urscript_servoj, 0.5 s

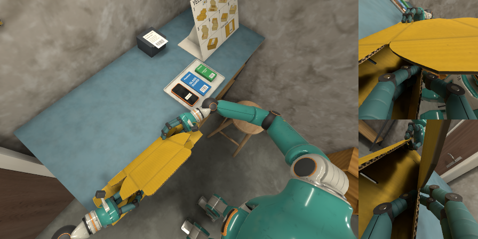R joints 41 54 -17 106 112 -45 -19, 516 -105 885, 28 92 -26, 66 2 75, 0, tips 0 -8 145, 12 8 145, -12 4 146. L joints 62 65 -43 93 144 -69 48, 453 111 892, -27 -92 -30, -73 -1 68, 0, tips 0 9 144, 12 -3 145, -12 -8 146. Torso joints 407. Base. Camera 385 80 1552, 19 -39 -90, -78 -62 11
servoj([0.7107, 0.9410, -0.3040, 1.8566, 1.9482, -0.7935, -0.3231]) # right
rq_move(255) # right
set_thumb([0.000, -0.008, 0.145]) # right
set_index([0.012, 0.008, 0.145]) # right
set_middle([-0.012, 0.004, 0.146]) # right
servoj([1.0815, 1.1261, -0.7488, 1.6153, 2.5111, -1.2106, 0.8432]) # left
rq_move(255) # left
set_thumb([0.000, 0.009, 0.144]) # left
set_index([0.012, -0.003, 0.145]) # left
set_middle([-0.012, -0.008, 0.146]) # left
set_torso([0.407])
set_base([0.000, 0.000, 0.0000])

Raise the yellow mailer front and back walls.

servoj([0.7127, 0.9434, -0.3087, 1.8631, 1.9335, -0.7858, -0.3172]) # right
set_thumb([0.000, 0.013, 0.133]) # right
set_index([0.012, -0.012, 0.136]) # right
set_middle([-0.012, -0.011, 0.138]) # right
servoj([1.0868, 1.1217, -0.7509, 1.6167, 2.5049, -1.2142, 0.8537]) # left
set_thumb([0.000, -0.012, 0.133]) # left
set_index([0.012, 0.010, 0.139]) # left
set_middle([-0.012, 0.013, 0.135]) # left
